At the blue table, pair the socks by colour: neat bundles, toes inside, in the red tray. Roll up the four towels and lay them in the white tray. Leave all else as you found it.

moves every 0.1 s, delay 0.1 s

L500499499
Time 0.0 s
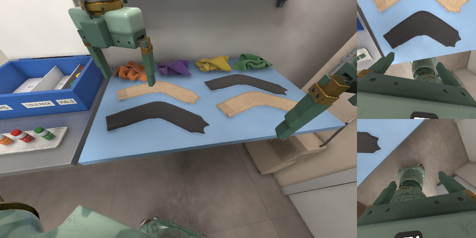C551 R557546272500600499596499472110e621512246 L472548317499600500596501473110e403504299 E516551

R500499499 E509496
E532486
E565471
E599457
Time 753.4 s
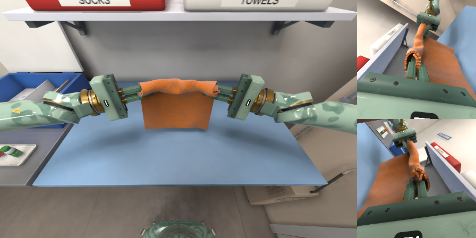C550 R520557322406500534507402517007e632546264 L484557321594500535506598483006e373542264 E500550

R501500500539501486500 L499499499539500514500
R500499499539501486500 L499499499539500515500
R500499499539500485500 L500499500538499514490
R500499499538500485500 L500499500538499514500
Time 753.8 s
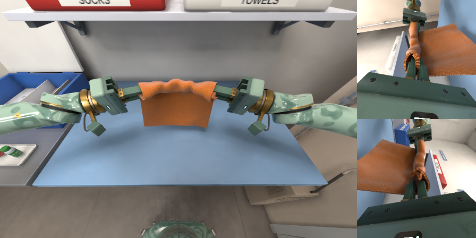C550 R520557322406499534486409461007e632550264 L483557321594501535485591539006e372546263 E500550

R500500500538500486500 L500500499539500514500
R501500500539500486500 L500499499539500514500
R501499499539500486500 L500499499539500514500
R500499499539500486500 L500499499539500514500e501503500
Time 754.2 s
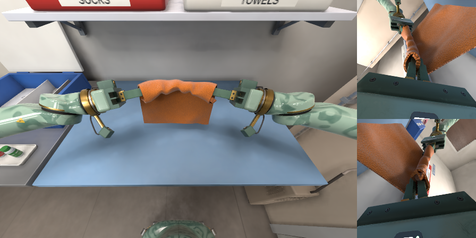C550 R521557322406500534471449419007e632552263 L483557321594500535469551580005e372550262 E500550

R500500499539500486500 L500500499539500514500
R500500500538500486500 L500500499539500514500
R500499500538500486500e500501500 L500500499539499515500
R500499499539500486500 L500499499538499514500
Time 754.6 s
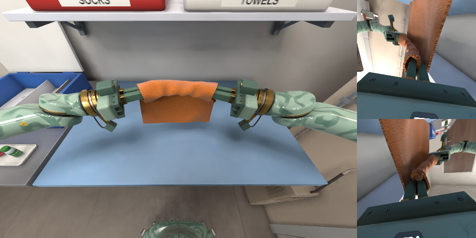C550 R521557322406500534466508406007e632555263 L483557321594500535465492593005e372552261 E500550

R500499499539501486500 L500499500539500514500
R500499499539502485500 L500500500539499515500
R500499500538503485500 L500500500538497515500
R500499499538504485500 L500499499538496515500
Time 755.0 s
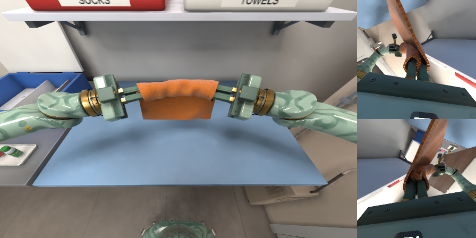C550 R521557322406500535473564428007e632557262 L483557321593500537472436572005e373555261 E500550

R499500499538504484500 L500500499538496516500
R500500499538504483500 L500500499538496516500
R500499499538503483500 L500500499538496517500
R500499499538502483500 L500499500538498517500
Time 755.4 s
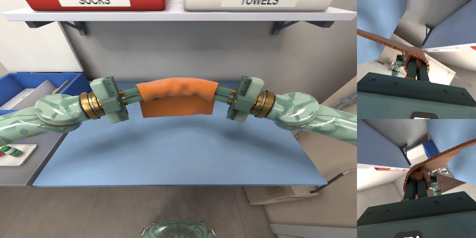C550 R520557322409501541490596476007e632557262 L483558321591500542489404524005e372556260 E500550

R500500500537501483500 L500499500537499517500
R500499500537500483500 L500500500537500517500
R500499500535500484500 L500500499535500517500
R501500499522500489500 L500500499522500511500
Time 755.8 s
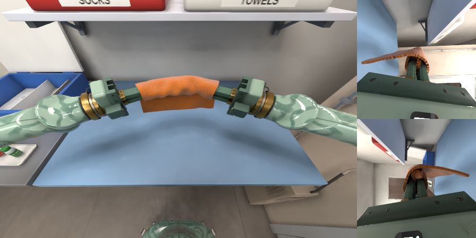C550 R520557322409500542511596524007e632556262 L483557321590499543511403476005e372557260 E500550

hold
hold
hold
hold
hold
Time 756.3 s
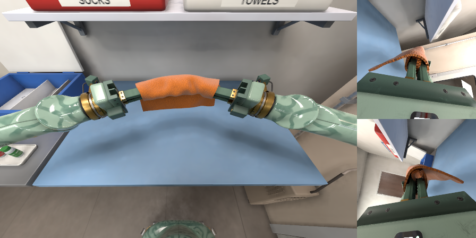C550 R521557322409501541520589542007e632556262 L483557321590500543520411458005e372556260 E500550

L500499499501500500500
R500499500501501500500
hold
R500499499506500498500 L500500500505500503500
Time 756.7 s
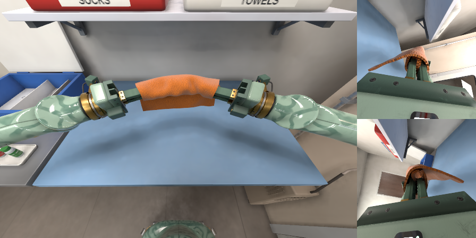C550 R521557322409501542520589542007e632556262 L483557321590500543520411458005e372557260 E500550

R500500499518500492500 L500500500518500509500
R500499499529501487500 L500499500530500514500
R499498499534501485500 L499499499534500516500
R499499499532500485500 L499499499531499514500e501512497
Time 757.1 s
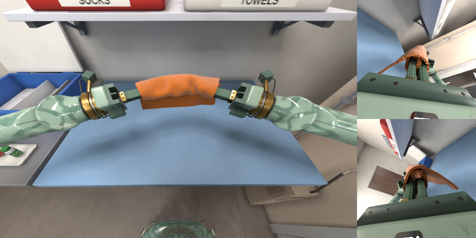C550 R520557322409500542528574561007e632556262 L484557321590500543529426439005e373557260 E500550

R500500499524500488500 L500500500524499511500e501513498
R501500499517500492500 L501500500517499508500e500499501
R501499499515500493500 L500500500515499507500e497476505
R500499499514500493500 L499499499515500507500e496472504
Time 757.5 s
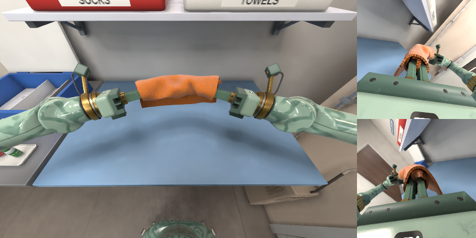C550 R520557321409500542538541583007e632554262 L484557321590500543539459418005e373560260 E500550

R500499500519500491500e500503499 L498499500520500510500
R500500500527500487500 L499500500527500513500e500501499
R500500499533500485500 L500499500532500515500
R500499499534500484500 L499499500534500516500
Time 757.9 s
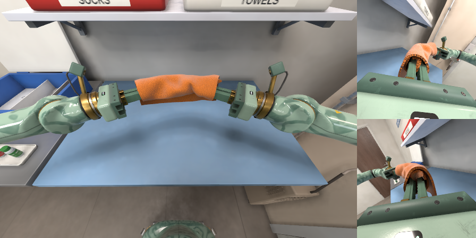C550 R520557322409500542542510590007e632555262 L483557321590500543543491410005e372553261 E500550

R501499500534500484500 L499499500534500517500
R501499500534500484500 L499500500534500516500
R500502499526497489500e500494502 L500502499526503511500
R500506499513491495500 L500505499513508505500e501480507
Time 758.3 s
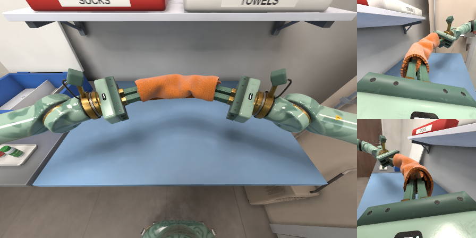C550 R520557322409500541537456582007e632554262 L483557321591500542538544419005e372554261 E500550

R501515499503488497500 L499514499503511503500e503478510
R502526498499489496500 L499527498499511504500e504483511
R501536496498490494500 L499536497498509506500
R500540496498492492500 L499539496498508508500
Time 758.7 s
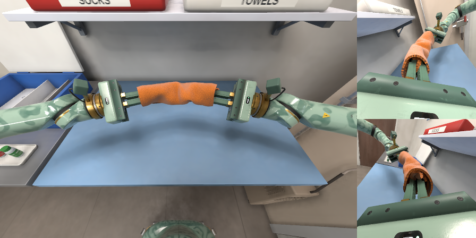C550 R521564321404501528523445581007e631547266 L483564321595501530524555420005e373547264 E500550

R500540497497493490500 L500540497498507511500
R500538500497494487500 L500538500497506513500
R500534505497496485500e487481519 L500534505497504515500
R500529509497499484500e485475520 L500529510497501516500
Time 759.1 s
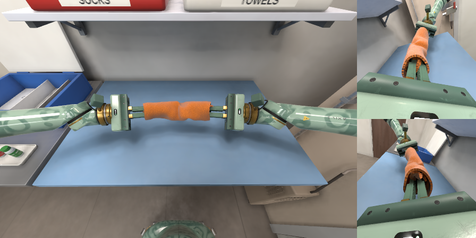C550 R521580320403516517506447584007e628544271 L483580320597516519508554416005e376544270 E500550

R500527515498500483500e480473523 L499527516497500517500e520471524
R500527522498500483500e473471527 L499527522497500518500e527468528
R500527527497500483500e467472529 L499527527497500517500e531472529
R500526530497500484500e465477528 L500527530498500516500e536476529
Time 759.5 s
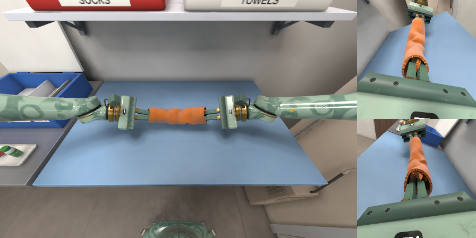C550 R520591325408535515495449586007e620534281 L483591325592535517496551414005e384534279 E500550

R500523529498501486500e466484524 L500523529498499514500e535480526
R500518526499501489500e470489519 L500518526499499511500e532486522
R500513519499500492500 L499513519499499508500e524492515
R500509513499500494500 L499508513499500506500
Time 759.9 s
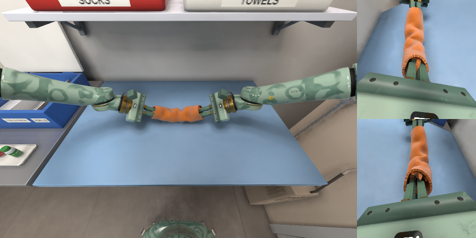C550 R520603339418555513484455588007e606528291 L483603338582555515485545412005e398527290 E500550

R500505507 L500504507
hold
hold
L499500499
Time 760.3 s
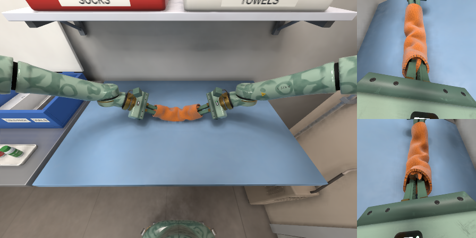C550 R520606343421559513482457588007e601527294 L483606342579560514483544412005e403526293 E500550

L499500499500500501510
L500500499500500501506
L500499499
L498499499
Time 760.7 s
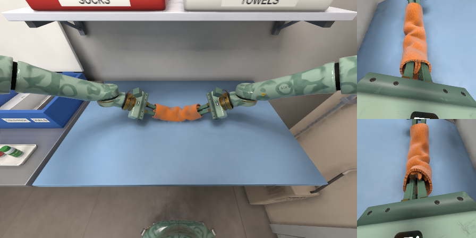C550 R520606343421560513482457588007e601527294 L483606342578560515483544412011e403525293 E500550

L495498499
L492496498
L488495497
L483494496
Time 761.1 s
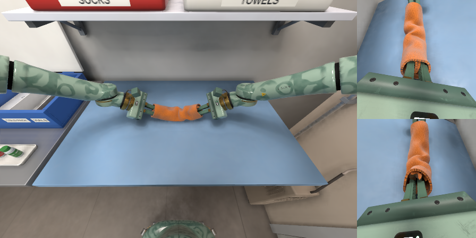C550 R520606343421560513482457588007e601527294 L482606342578560515483544412011e402525292 E500550

L479492496
L477492496
L477491495
L478492495
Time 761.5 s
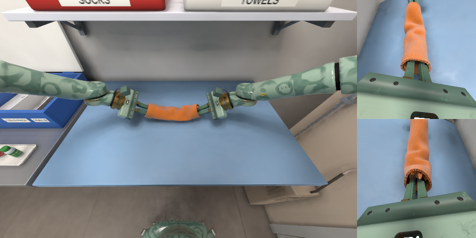C550 R520606343421560513482457588007e601527294 L474603341578560515483544412011e397522288 E500550

L481492496
L487495497
hold
hold
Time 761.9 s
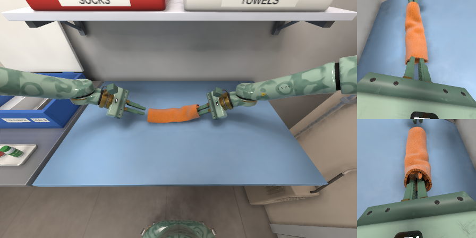C550 R520606343421560513482457588007e601527294 L465600339578560515483544412011e392521283 E500550

hold
hold
L501493501495491496500
L503486503489482492503
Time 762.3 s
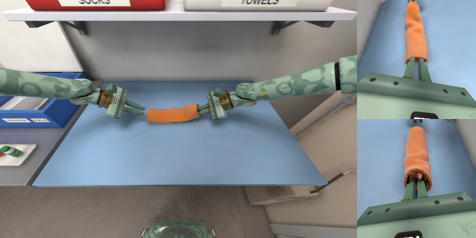C550 R520606343421560513482457588007e601527294 L465600339578560514483543412011e391521283 E500550

L504484505484476489500
L505487506482473487504
L505490507479471486500
L505491507477470485505
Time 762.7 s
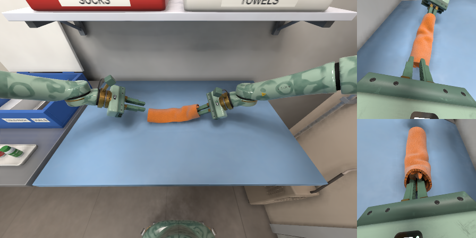C550 R520606343421560513482457588007e601527294 L467594341580553528518524405016e388521279 E500550

L505492506475469485500
L504493505473468485506
L503494505472468485500
L503496504471468485507
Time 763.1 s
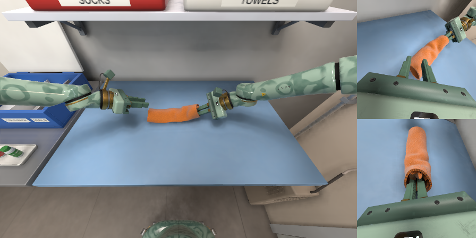C550 R520606343421560513482457588007e601527294 L469591345573551545560482422027e385523277 E500550

L504498502470468485500
L503499501469468486508e502506504
L503501500469469488500
L504502498470469489510
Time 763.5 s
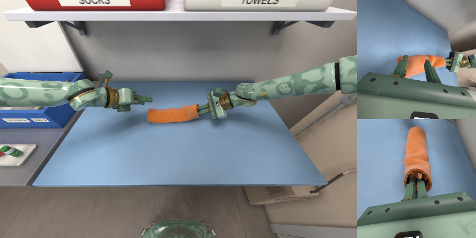C550 R520606343421560513482457588007e601527294 L470590346561559553578442475042e384527277 E500550

L504504496470469490500
L504504495469469491511e514492512
L505504494470470492500e517489513
L505505492471471494512
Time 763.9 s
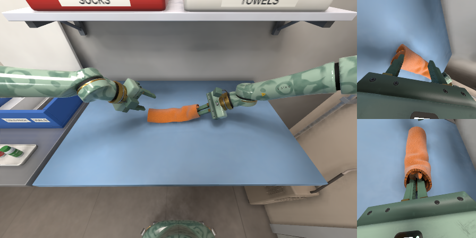C550 R520606343421560513482457588007e601527294 L472592345547574548565434538063e389526282 E500550

L505506492472472495500
L505505491472473495514
L506504491474475496500
L505503491476477497515
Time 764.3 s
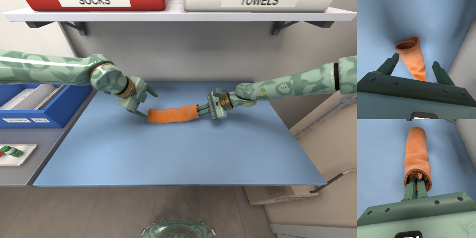C550 R520606343421560513482457588007e601527294 L474594342537588531533457584089e396523287 E500550

L505503492478479498500
L504502493481482498500
L502501495489489499500
hold
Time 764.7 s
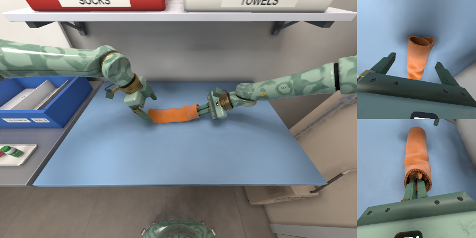C550 R520606343421560513482457588007e601527294 L476596339534593512503487599104e401524291 E500550

L500500499500500500500
hold
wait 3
L499500500
hold
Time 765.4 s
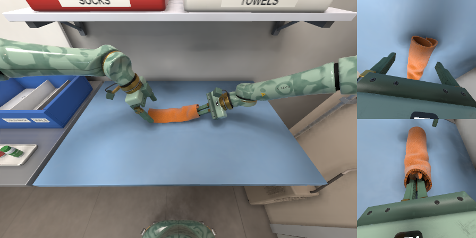C550 R520606343421560513482457588007e601527294 L476596339534594510499490599104e402524292 E500550

hold
hold
L509512509496500500500
L516523517493500499500
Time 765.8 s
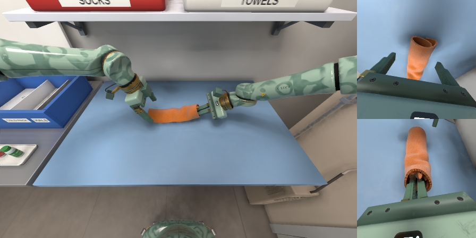C550 R520606343421560513482457588007e601527294 L475596339534594510499490599104e401525292 E500550

L515526514494500499500
L509521505497500500497
L506519500498500500500
L505517500
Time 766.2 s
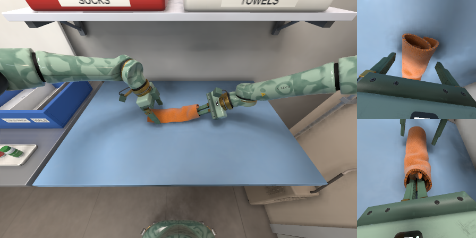C550 R520606343421560513482457588007e601527294 L481607344534594502499499600104e410532298 E500550

L503511501499500500500
hold
hold
L500499500500500500484
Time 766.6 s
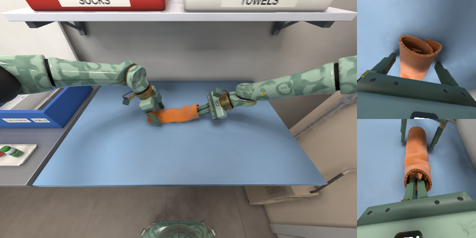C550 R520606343421560513482457588007e601527294 L482611344534594500499500600101e412535299 E500550

hold
hold
hold
L500499499501500500483
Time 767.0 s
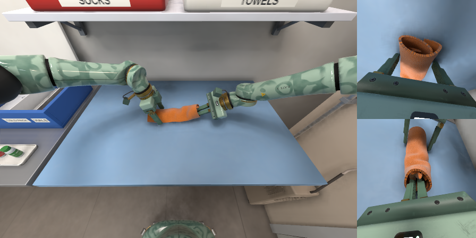C550 R520606343421560513482457588007e601527294 L482611344534594500499500600085e412535299 E500550

hold
hold
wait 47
L500500499500500500490
L500500499500500500490
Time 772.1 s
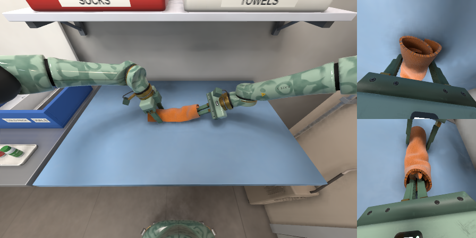C550 R520606343421560513482457588007e601527294 L482611344534594501499500600068e412535299 E500550

L500499499500500500490
L500499500500500500492
hold
hold
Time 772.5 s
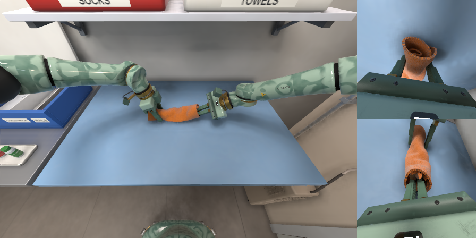C550 R520606343421560513482457588007e601527294 L482611344534594500499500600051e412535299 E500550

hold
L500499499500500500490
L500499499500500500490
L500500499500500500493
L500500500
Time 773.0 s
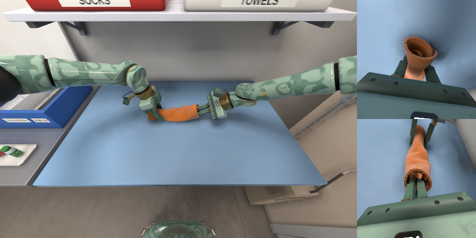C550 R520606343421560513482457588007e601527294 L482611344534594500499500600041e412535299 E500550

hold
hold
hold
hold
L500499499500500500497
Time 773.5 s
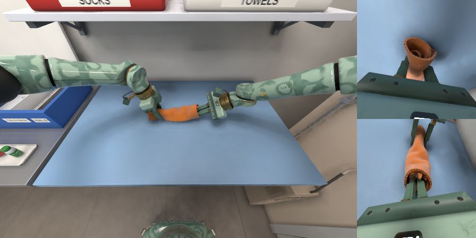C550 R520606343421560513482457588007e601527294 L482611344534594500499500600034e412535299 E500550

hold
L500499499500500500497
hold
L500500500500500500497
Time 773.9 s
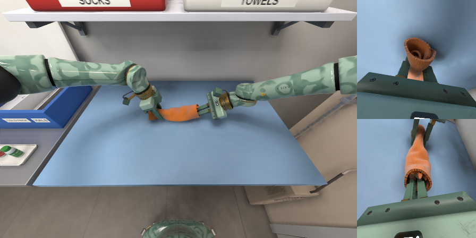C550 R520606343421560513482457588007e601527294 L482611344534594500499500600030e412535299 E500550

hold
L500500499500500500497
hold
hold
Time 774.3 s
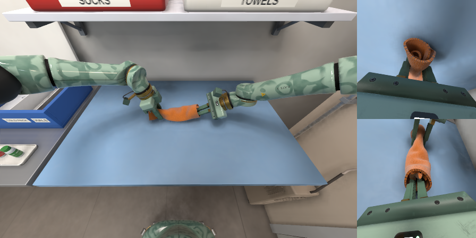C550 R520606343421560513482457588007e601527294 L482611344534594500499500600028e412535299 E500550

R501499500500500500506
hold
R500500499
hold
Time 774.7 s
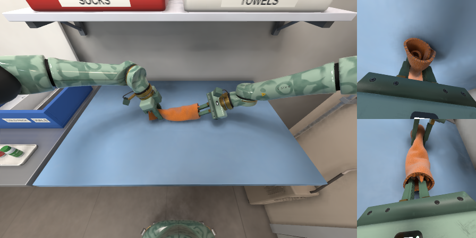C550 R521606343421560513482457588012e601527294 L482611344534594500499500600028e412535299 E500550

R500499499
R503498499
R506498499
R509497498
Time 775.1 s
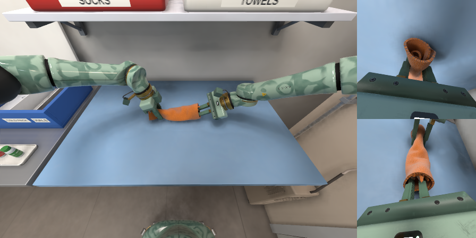C550 R521606343421560513482457588012e602527294 L482611344534594500499500600028e412535299 E500550

R513495498
R517494497
R519493496
R520493496
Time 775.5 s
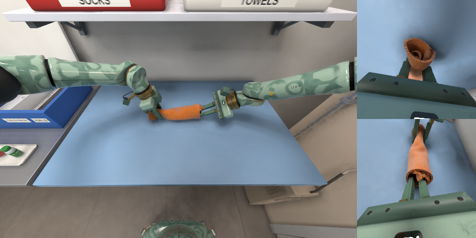C550 R527604342421559513482457588013e605526292 L482611344534594500499500600028e412535299 E500550

R520492496
R518493497
R515494497
R508497498
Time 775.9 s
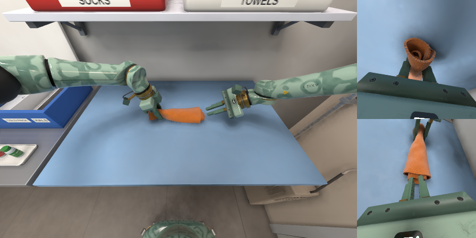C550 R535601341421559513482457588013e610523287 L482611344534594500499500600028e412535299 E500550

R503499499
hold
hold
R497492502495509503500
R494485504488518507503
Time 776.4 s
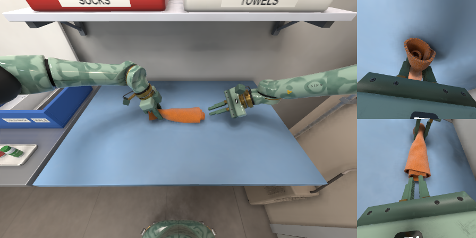C550 R536601340421559513482457588013e611523286 L482611344534594500499500600028e412535299 E500550

R493484505484523510500
R493486506482526511503
R493489507479528512500
R493490507476529513504
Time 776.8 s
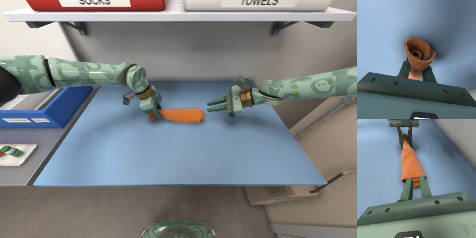C550 R534595343420554526516477596019e614521284 L482611344534594500499500600028e412535299 E500550

R493492507474531514500
R494493507473532514507
R494494506472532515500
R495494505470532515507
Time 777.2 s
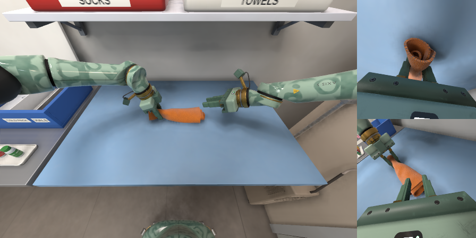C550 R531592346425552542557518580030e615522282 L482611344534594500499500600028e412535299 E500550

R495497503469531514500
R494498502469531513509
R494500501469531511500
R494501499469531511510e490499509
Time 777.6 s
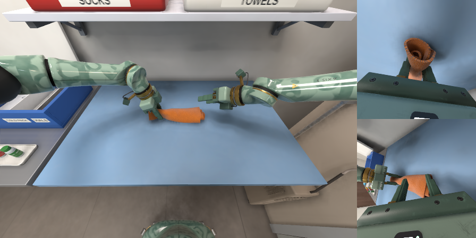C550 R529591348436559550576558529046e616526283 L482611344534594500499500600028e412535299 E500550

R494503497469531510500e486496511
R494504496469530509512
R493505494469530508500
R493505493470529506513 L500500500
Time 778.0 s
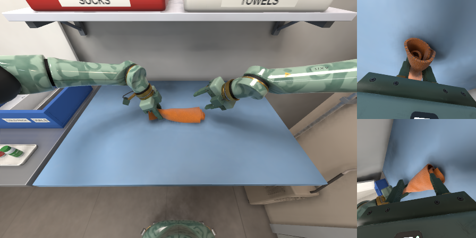C550 R526592347449573545565567465067e612526287 L482611344534594500499500600028e412535299 E500550

R493504493471528505500
R493504492472527505514
R493504492473526504500
R494504492475524503516
